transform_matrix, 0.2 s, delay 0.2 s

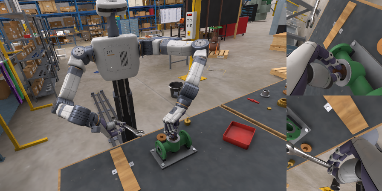R 502 -51 1028, -40 90 -18, 6 -17 -98, 0, tips 15 39 124, 24 53 125, 6 54 124, -10 43 56, -22 42 51. L 591 174 978, 29 2 -96, -7 100 0, 3, tips 15 -37 124, 24 -54 125, 6 -56 125, -10 -40 59, -21 -39 54. Base. Camera 1121 -59 1492, -87 17 -45, 24 97 -9
right matrix: 0.914 0.062 -0.402 0.502 0.406 -0.169 0.898 -0.051 -0.012 -0.984 -0.179 1.028; gripper: 0.000; thumb: 0.015 0.039 0.124; index: 0.024 0.053 0.125; middle: 0.006 0.054 0.124; ring: -0.010 0.043 0.056; little: -0.022 0.042 0.051
left matrix: -0.953 -0.074 0.295 0.591 -0.071 0.997 0.020 0.174 -0.295 -0.002 -0.955 0.978; gripper: 0.003; thumb: 0.015 -0.037 0.124; index: 0.024 -0.054 0.125; middle: 0.006 -0.056 0.125; ring: -0.010 -0.040 0.059; little: -0.021 -0.039 0.054
base: 0.000 0.000 0.000

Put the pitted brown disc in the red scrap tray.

right matrix: 0.914 0.063 -0.402 0.501 0.406 -0.168 0.898 -0.051 -0.011 -0.984 -0.179 1.028; thumb: 0.023 0.082 0.096; index: 0.017 0.028 0.110; middle: 0.005 0.035 0.113; little: -0.021 0.042 0.052
left matrix: -0.952 -0.074 0.297 0.591 -0.072 0.997 0.020 0.173 -0.297 -0.003 -0.955 1.009; gripper: 0.000; thumb: 0.016 -0.049 0.120; index: 0.022 -0.048 0.123; middle: 0.006 -0.050 0.122; ring: -0.010 -0.041 0.057; little: -0.021 -0.041 0.052
